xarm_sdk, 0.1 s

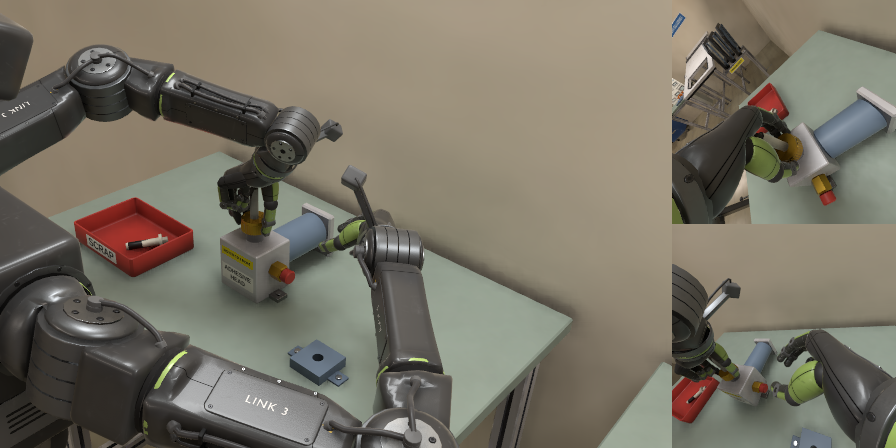R 491 -158 177, 0 82 -57, 100 1 0, 32, tips 15 23 124, 23 70 125, 7 70 125, -10 40 66, -21 39 60. L 496 24 129, 0 1 -100, -7 -100 -1, 40, tips 16 -19 125, 24 -74 126, 6 -73 126, -10 -40 66, -21 -39 59. Base. Camera -224 -738 755, 66 54 -51, 65 -76 5
right.set_servo_cartesian([491.2, -158.2, 177.3, 179.7, -55.2, 90.7])
right.set_gripper_position(282)
right.move_thumb(14.7, 23.5, 124.2)
right.move_index(23.4, 70.3, 125.2)
right.move_middle(6.7, 70.2, 125.3)
right.move_ring(-10.0, 40.1, 66.1)
right.move_little(-21.5, 39.5, 59.6)
left.set_servo_cartesian([496.0, 24.1, 129.5, -179.5, 0.2, -3.9])
left.set_gripper_position(353)
left.move_thumb(15.6, -18.7, 125.0)
left.move_index(24.0, -74.0, 126.3)
left.move_middle(5.9, -73.4, 125.9)
left.move_ring(-9.9, -39.9, 66.1)
left.move_little(-21.1, -39.2, 59.2)
base.move(0.0, 0.0, 0.0)

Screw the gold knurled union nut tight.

right.set_servo_cartesian([491.5, -158.5, 177.2, 179.8, -55.2, 90.6])
right.set_gripper_position(281)
right.move_thumb(14.8, 23.6, 124.2)
right.move_index(23.4, 70.4, 125.2)
right.move_middle(6.7, 70.4, 125.3)
right.move_ring(-10.0, 40.2, 65.4)
right.move_little(-21.0, 39.5, 59.4)
left.set_servo_cartesian([496.4, 23.7, 129.1, -179.4, 0.3, -14.3])
left.set_gripper_position(192)
left.move_thumb(18.7, -55.8, 111.0)
left.move_index(21.6, -55.2, 120.3)
left.move_middle(5.9, -56.7, 118.8)
left.move_ring(-9.9, -40.4, 63.7)
left.move_little(-21.1, -39.2, 56.3)
